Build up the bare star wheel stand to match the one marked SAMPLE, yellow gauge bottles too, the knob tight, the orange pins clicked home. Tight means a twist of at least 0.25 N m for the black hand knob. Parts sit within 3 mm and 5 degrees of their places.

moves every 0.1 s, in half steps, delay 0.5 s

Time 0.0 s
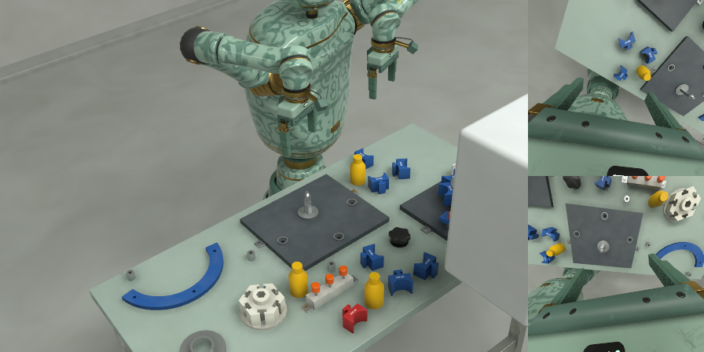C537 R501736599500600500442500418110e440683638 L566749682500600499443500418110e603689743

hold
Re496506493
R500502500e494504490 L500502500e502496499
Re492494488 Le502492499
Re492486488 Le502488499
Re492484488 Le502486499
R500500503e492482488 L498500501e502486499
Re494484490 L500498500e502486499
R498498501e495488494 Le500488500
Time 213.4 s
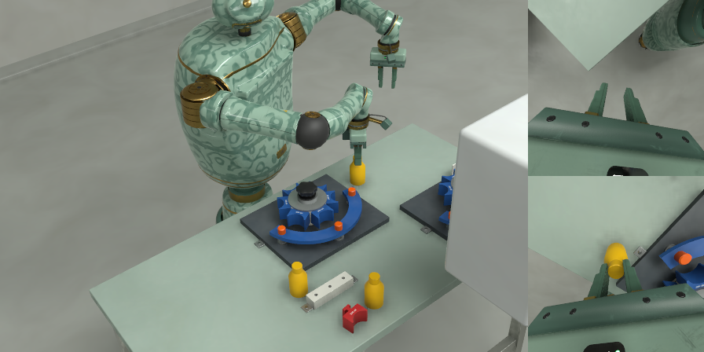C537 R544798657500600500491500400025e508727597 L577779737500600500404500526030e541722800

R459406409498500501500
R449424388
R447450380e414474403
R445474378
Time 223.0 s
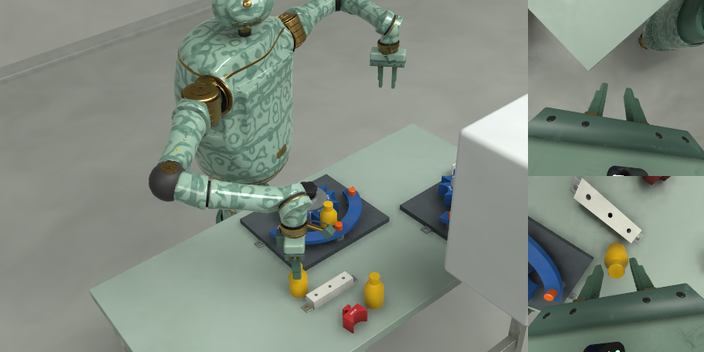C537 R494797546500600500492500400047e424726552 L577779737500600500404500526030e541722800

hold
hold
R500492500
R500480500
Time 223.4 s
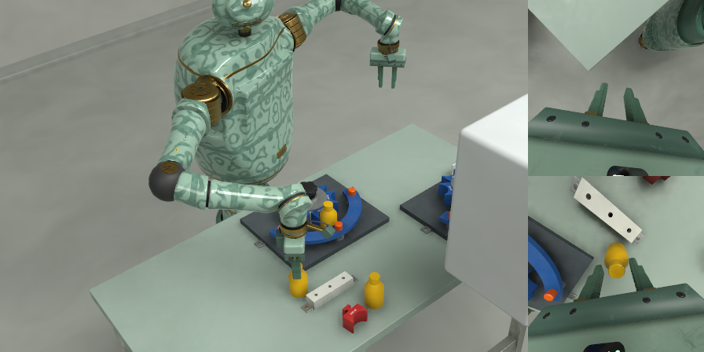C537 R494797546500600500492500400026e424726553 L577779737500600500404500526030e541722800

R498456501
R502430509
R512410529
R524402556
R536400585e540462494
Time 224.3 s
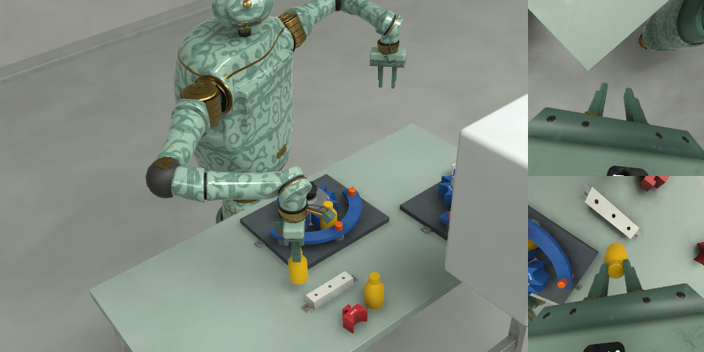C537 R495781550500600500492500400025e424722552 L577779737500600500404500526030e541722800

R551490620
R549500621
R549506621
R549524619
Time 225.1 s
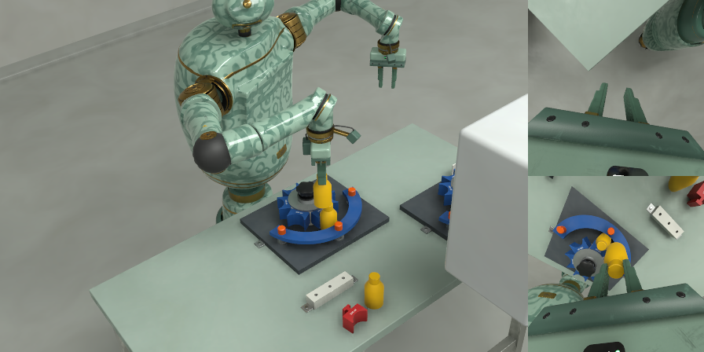C537 R516761596499600499492499400025e461707556 L577779737500600500404500526030e541722799

R503530516
R501514504
hold
hold
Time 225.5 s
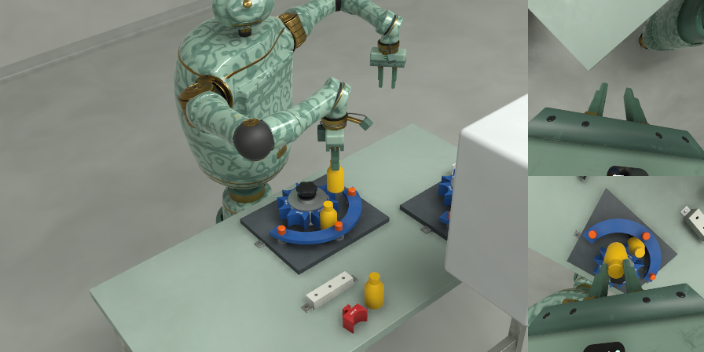C537 R526772617499600499492499400025e480711565 L577779737500600500404500526030e541722799

hold
hold
hold
hold
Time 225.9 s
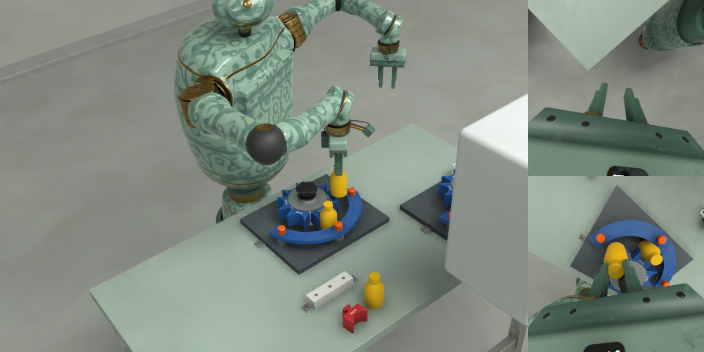C537 R527778620500600500492500400025e482714566 L577779737500600500404500527030e541722800

R498500501
R497502500502500499500
R497504500
R499506498
R500508500
R498510501
R498510501
R500510500
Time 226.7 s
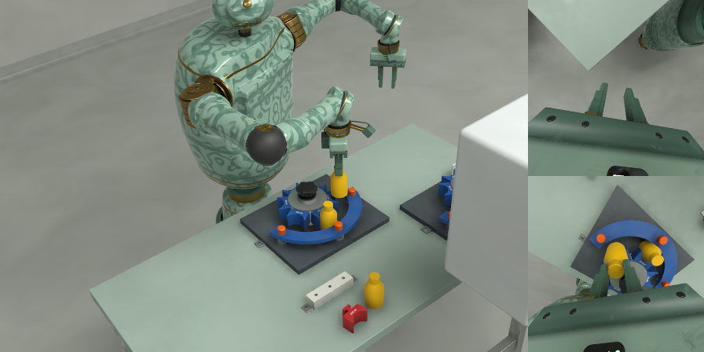C537 R527778620500600500492500400025e481715565 L577779737500600500404500526030e541723800

R500510500
R498510501
R497510500
R497510500
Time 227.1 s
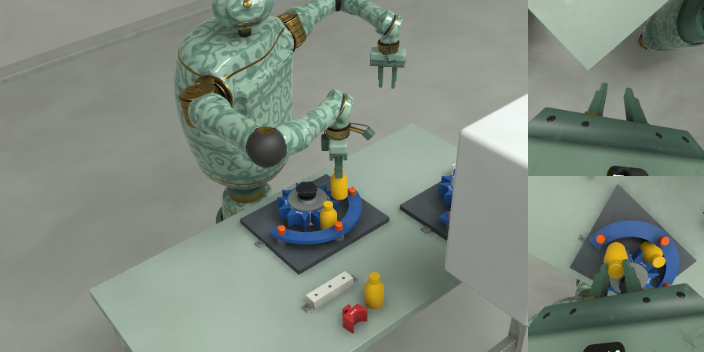C537 R527781620500600501492501400025e481716565 L577779737500600500404500526030e541723800

R500508500
R500508500
R500510500
R498510501
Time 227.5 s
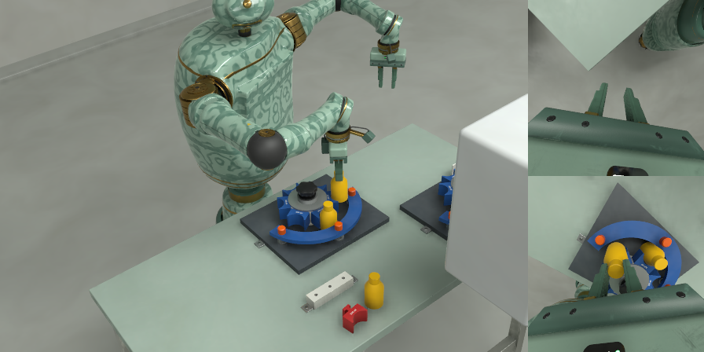C537 R527783620500600500492500400025e482718565 L577779737500600500404500526030e541722800

R498510501
R498510501
R500510500
R500508500
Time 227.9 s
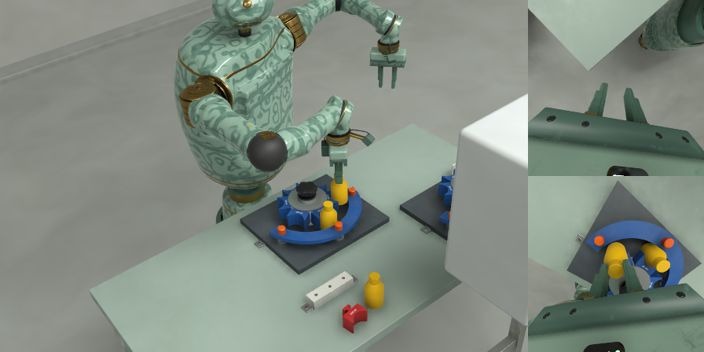C537 R527785620500600500492500400025e482719565 L577779737500600500404500526030e541722800

R500508500
R498510501
R498510501
R497510500
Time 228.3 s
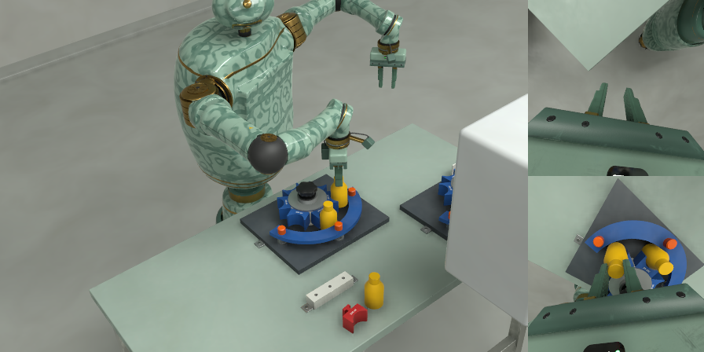C537 R527788620500600500492500400025e482721565 L577779737500600500404500526030e541722800

R499510498
R500510500
R500508500
R498510501
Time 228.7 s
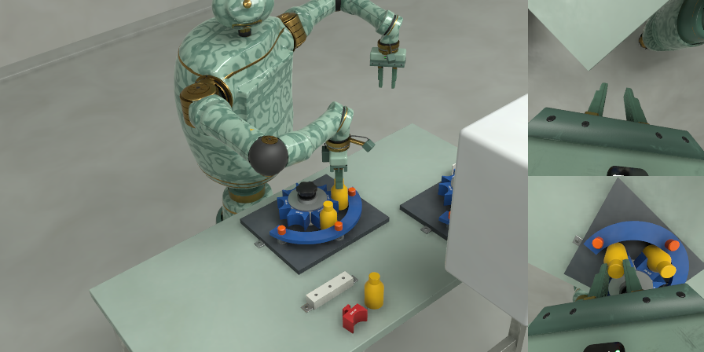C537 R527790620500600500492500400025e482723566 L577779737500600500404500526030e541722800

hold
hold
R500498500
hold
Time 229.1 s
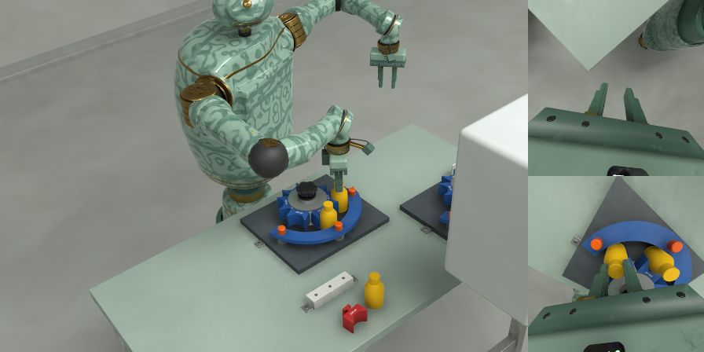C537 R527793620500600500492500400025e482724566 L577779737500600500404500526030e541722800

hold
hold
hold
hold
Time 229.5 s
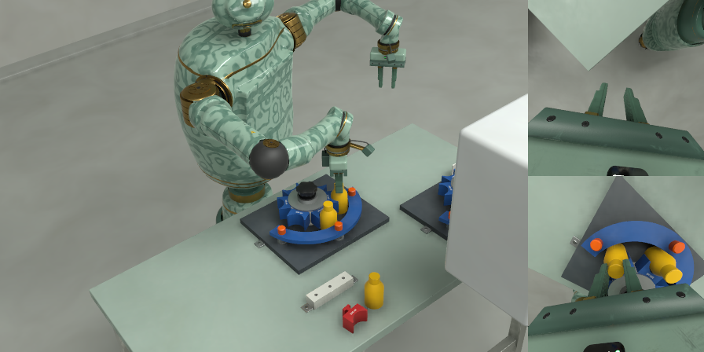C537 R527793620500600500492500400025e482725566 L577779737500600499404500526030e541722800

R497500500500500500510
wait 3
R500494500
R500484500
R500468497
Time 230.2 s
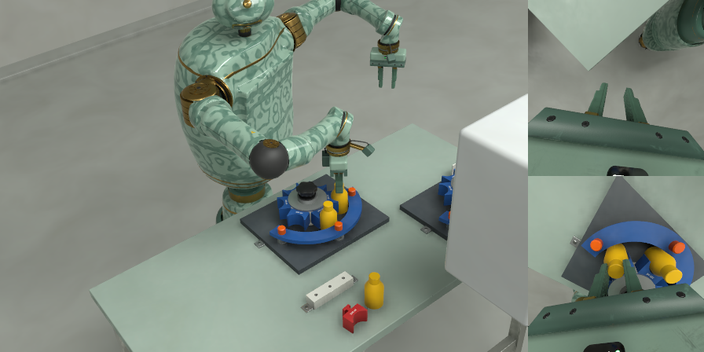C537 R527793620500600500492500400035e482725566 L577779737500600500404500526030e541722800

R501446492
R504442470500500500512
R510458438
R514478406
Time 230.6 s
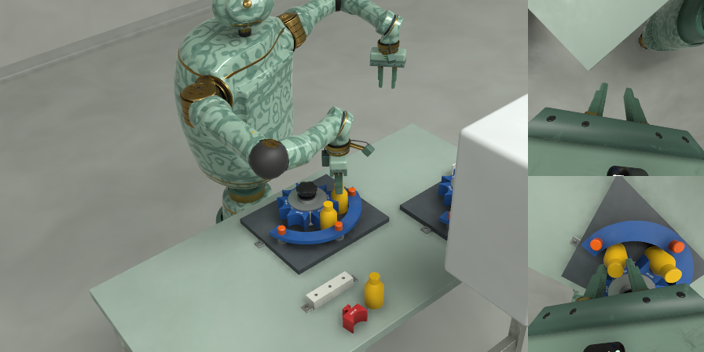C537 R527792620500600500492500400035e482724566 L577779737500600500404500526030e541722800

R519492384
R521498371
R521500371
R520500370497500500500
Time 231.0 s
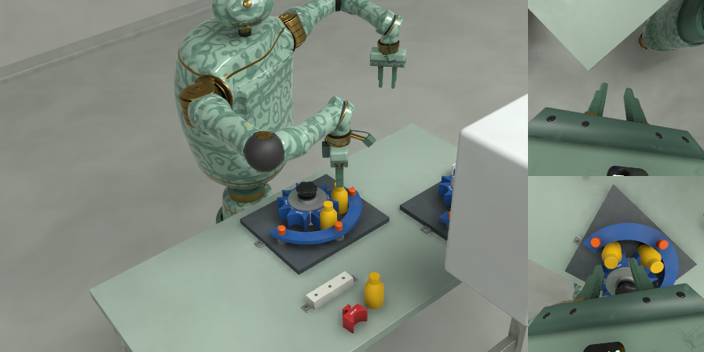C537 R528782614501600500492501400047e478717563 L577779737500600499404500526030e541722800

R521500368
R521500368
R522500370
R521502371
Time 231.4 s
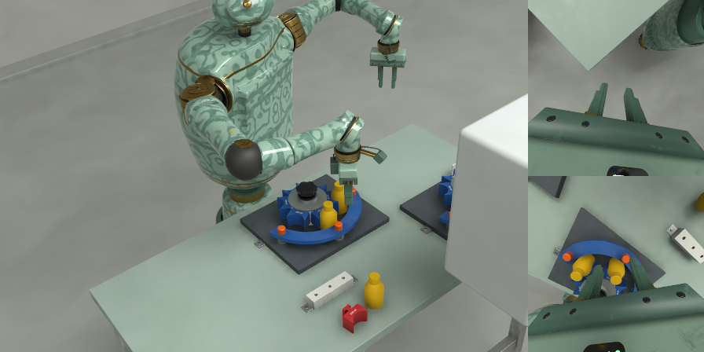C537 R531781591500600501492501400047e469719558 L577779737500600499404500526030e541723800

R521504371
R520514385
R515532410
R510540444
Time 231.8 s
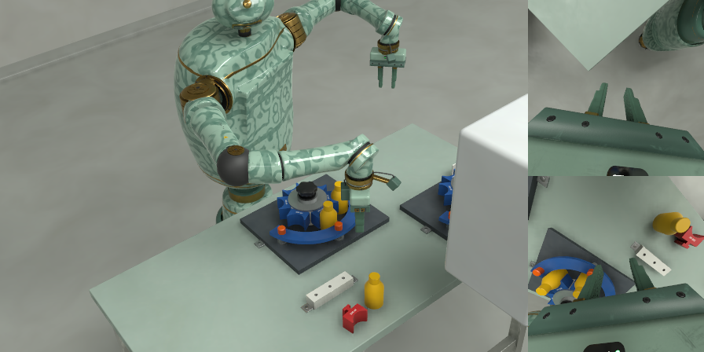C537 R536781560500600501492501400047e464722556 L577779737500600499404500526030e541723800

R505534475
R503522495
R502510499
hold
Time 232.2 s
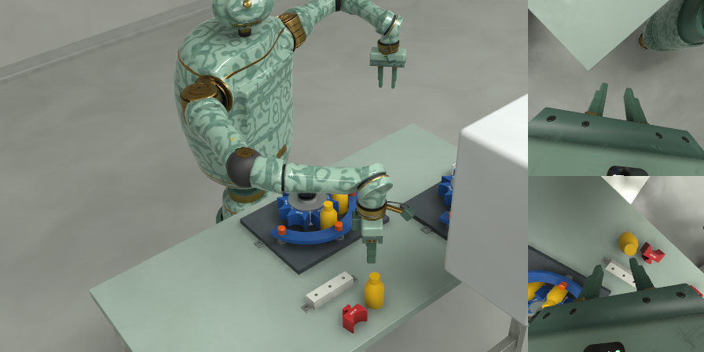C537 R539784536500600501492501400047e471725559 L577779737500600500404500526030e541723800

R501500502
hold
hold
hold
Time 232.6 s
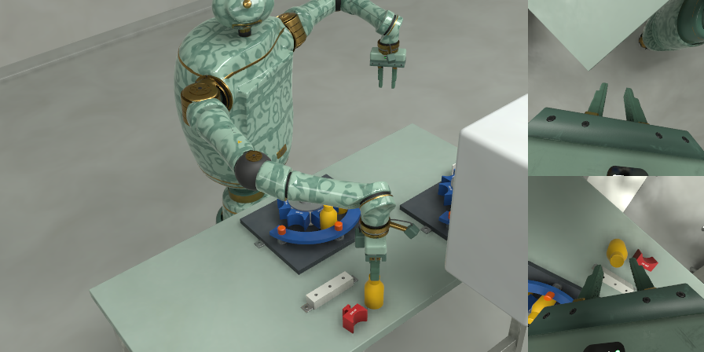C537 R540789533500600500492500400047e473728560 L577779737500600500404500526030e541723800

R500506500
R499514498
R500526497
R500532497498500501500
R500528500
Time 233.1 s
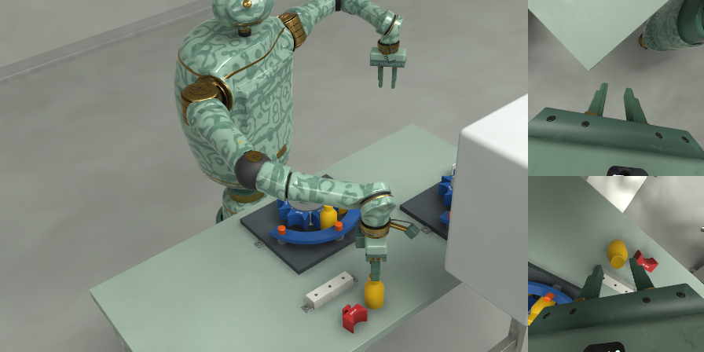C537 R540789533500600500492500400047e473728560 L577779737500600500404500526030e541722800

R498518501
R500510500
R500504500500500500460
R500500500500500500460
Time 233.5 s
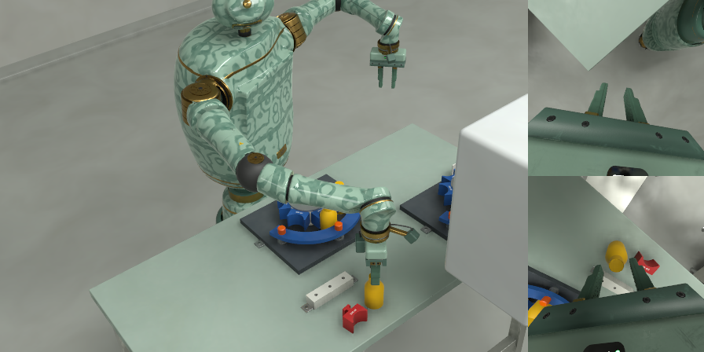C537 R540794533500600500492500400047e475731561 L577779737500600500404500526030e541722800

R498498501500500500474
hold
hold
R500492500
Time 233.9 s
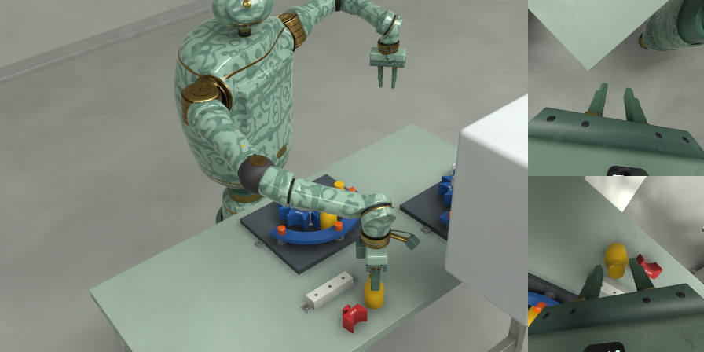C537 R540797532500600499492499400026e475732562 L577779737500600500404500526030e541722800

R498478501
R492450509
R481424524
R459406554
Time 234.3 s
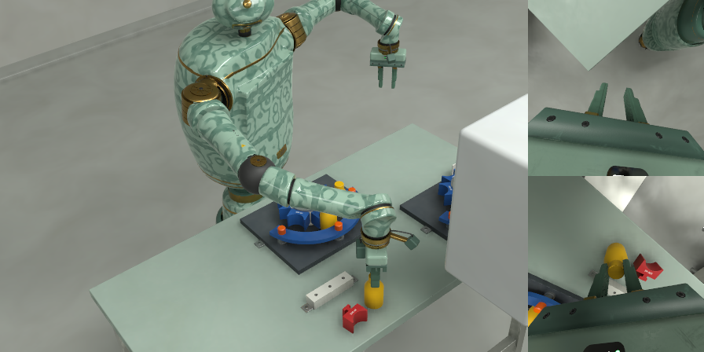C537 R540797533500600499492499400025e475732562 L577779737500600500404500526030e541723800

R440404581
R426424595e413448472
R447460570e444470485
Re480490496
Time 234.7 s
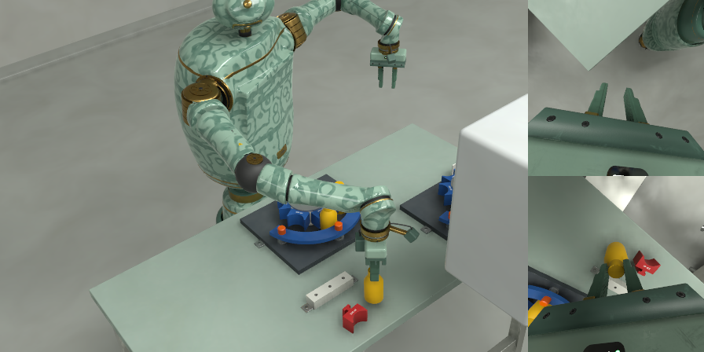C537 R539788535500600499492499400027e471728559 L577779737500600500404500526030e541723800

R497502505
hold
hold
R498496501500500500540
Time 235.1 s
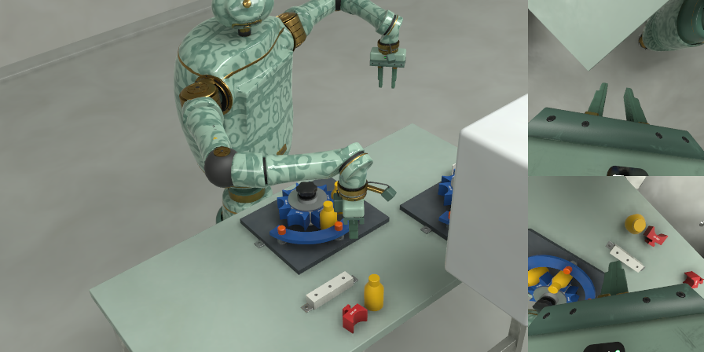C537 R527773551501600498492498400000e455719553 L577779737500600499404500526030e541722799

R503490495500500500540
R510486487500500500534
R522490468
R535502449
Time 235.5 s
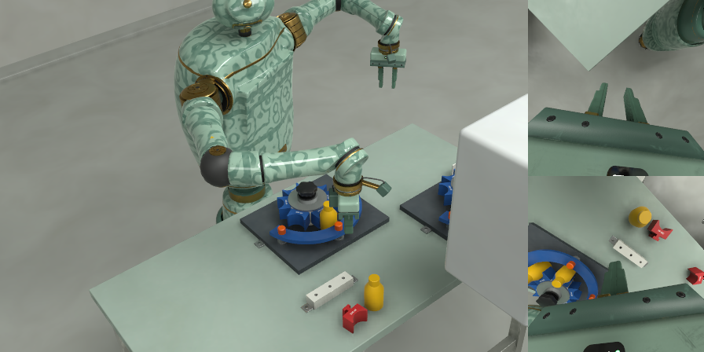C537 R526773552500600500492500400000e455719553 L577779737500600500404500526030e541722800

R545528435
R546554431
R540572442
R527576458500500497500
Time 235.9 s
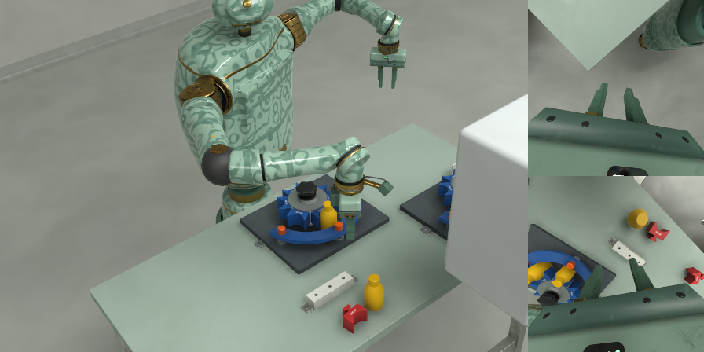C537 R529771549500600500492500400047e457718554 L577779737500600500404500526030e541722800

R514558477
R505532490
R502514496
hold
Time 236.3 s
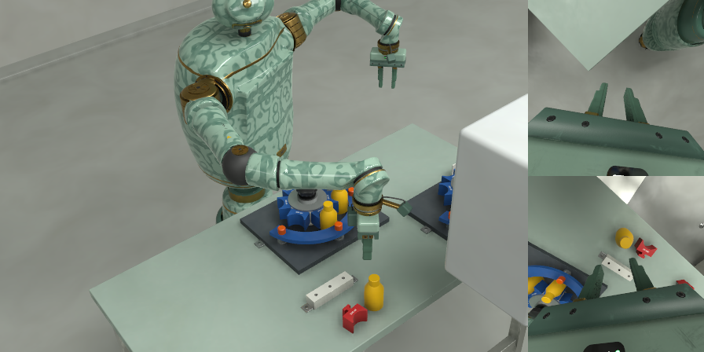C537 R537779536499600500492500400047e467722557 L577779737500600500404500526030e541722800

R500502500
hold
hold
hold
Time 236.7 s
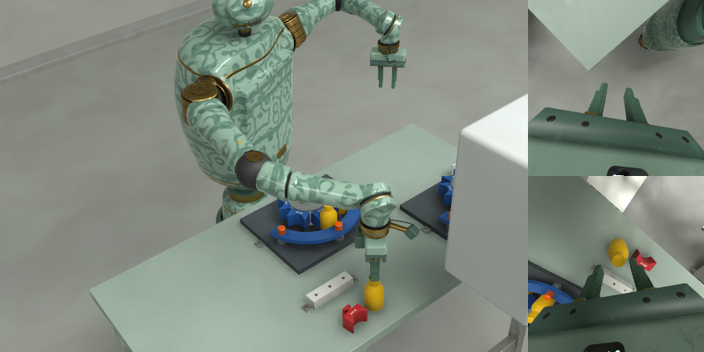C537 R540789532500600501492501400047e474728561 L577779737500600500404500526030e541722800

R499506498
R499514496498500501500
R499524496
R499532496
R500528497
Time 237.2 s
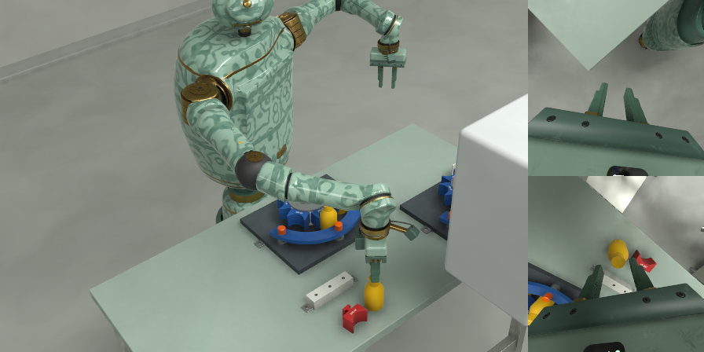C537 R540789532500600500492500400047e474729561 L577779737500600500404500526030e541722800

R499518498
R500508500
R498504501500502500460
R498502501500502500460
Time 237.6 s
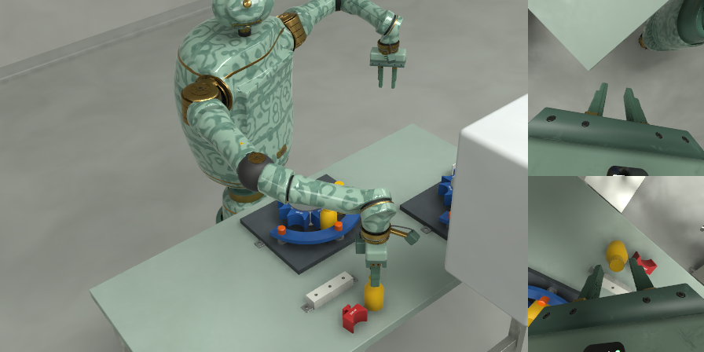C537 R540794531500600500492500400047e475731562 L577779737500600500404500526030e541722800

R500500500500500500474
hold
hold
R500492500
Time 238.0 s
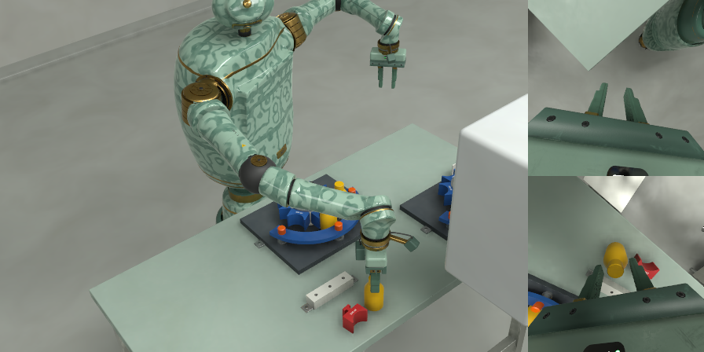C537 R540797531500600500491500400026e476733562 L577779737500600500404500526030e541722800

R497480503
R491450511
R481422527
R460404555e430444465
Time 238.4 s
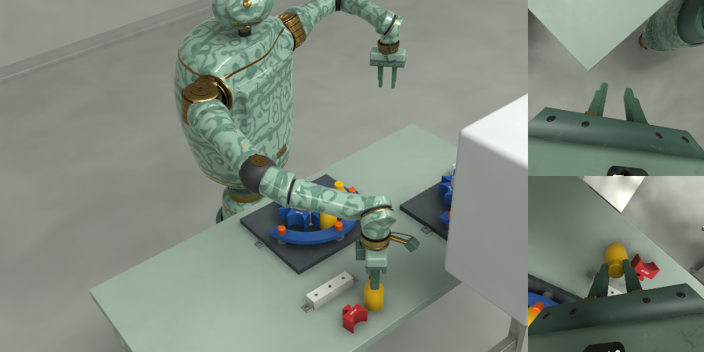C537 R540797531499600500491500400025e476733562 L577779737500600500404500526030e541722800

R439402582500500500500
R425422599
R421448608
R421474610
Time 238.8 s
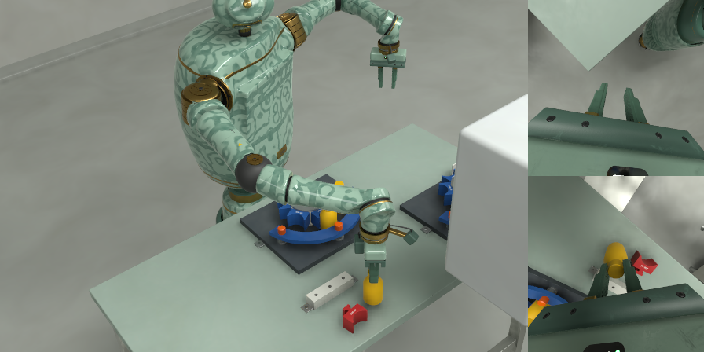C537 R538788533500600499491499400025e471728559 L577779737500600500404500526030e541722800

R419490612
R419498612
R419500612
R421498610
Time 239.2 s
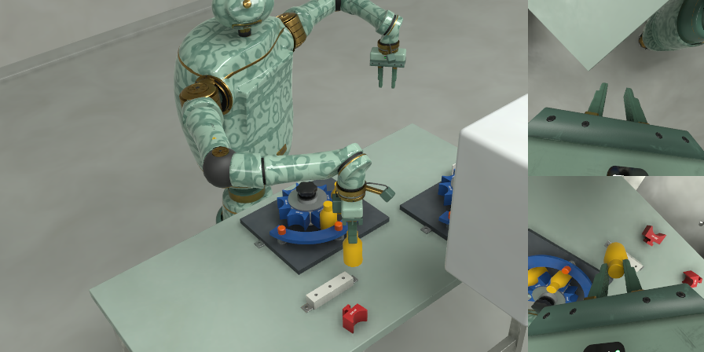C537 R524772553501600498491498400025e452718553 L577779737500600499404500526030e541722800

R424500605
R435512587
R451526566
R474530538
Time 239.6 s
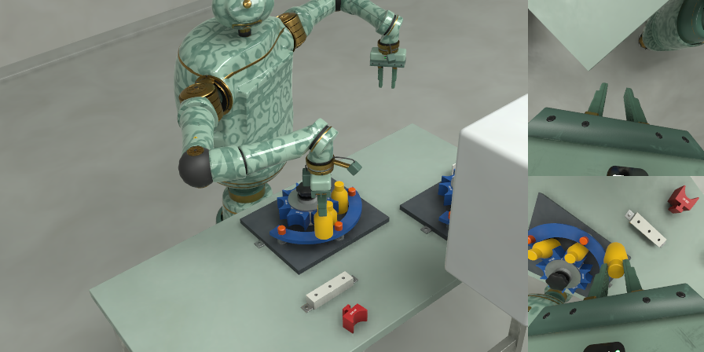C537 R508771577501600499491499400025e441717552 L577779737500600500404500526030e541722800

R490526516
R497516505
R498506501
hold
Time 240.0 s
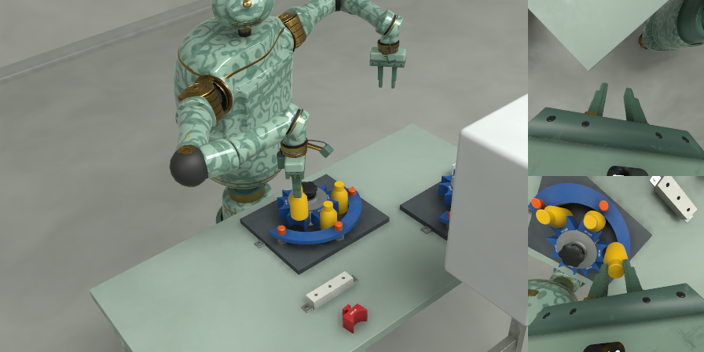C537 R496773594500600499491499400025e438716552 L577779737500600499404500526030e541722800

hold
hold
hold
hold
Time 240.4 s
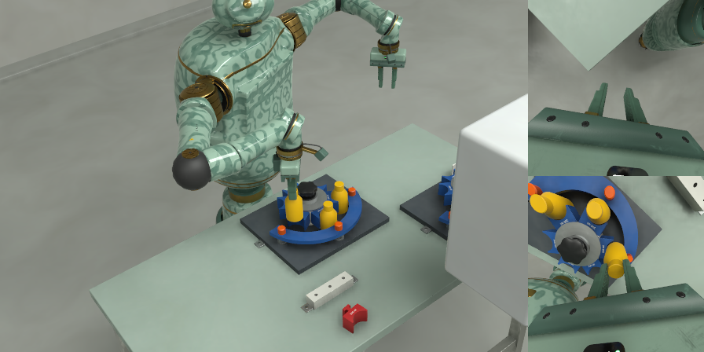C537 R494778597500600500491500400025e439718551 L577779737500600500404500527030e541722800

R498500501
R498502501
R500504503
R500508503
R498510501
R500510500
R500508500
R500510500
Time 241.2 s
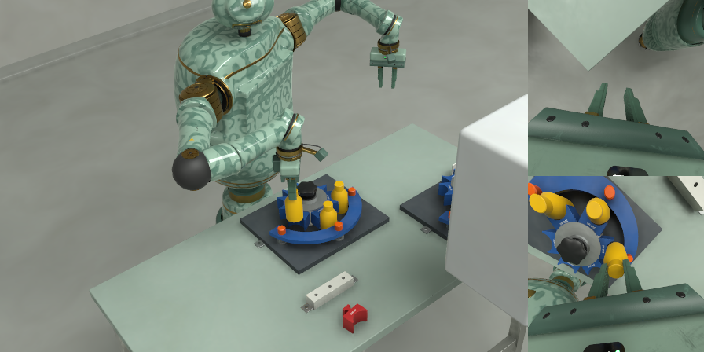C537 R494778597500600500491499400025e439719551 L577779737500600500404500526030e541722800

R498510501
R500510500
R500510500
R498510501
